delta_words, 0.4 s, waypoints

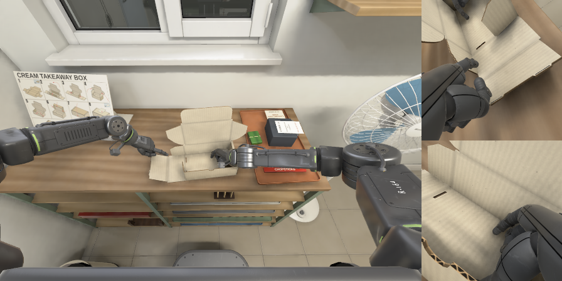R 18 620 361, -36 93 -12, -31 0 95, 47, tips 14 0 104, 13 82 104, 5 36 62, -8 34 55, -18 33 50. L -270 585 376, -22 97 -5, -94 -23 -24, 0, tips 22 -71 73, 22 -120 81, 5 -37 63, -8 -34 55, -18 -33 50. Base. Head 0 52. Camera 1403, 0 78 62, 100 0 0

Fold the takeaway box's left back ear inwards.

R down 9 tipaway 0 close 15t498509501i498494501m500500500r500499499l500500500 L right 18 down 9 away 37 cw 2t500500500i500500500m500500500r500499500l500500500 B500500500
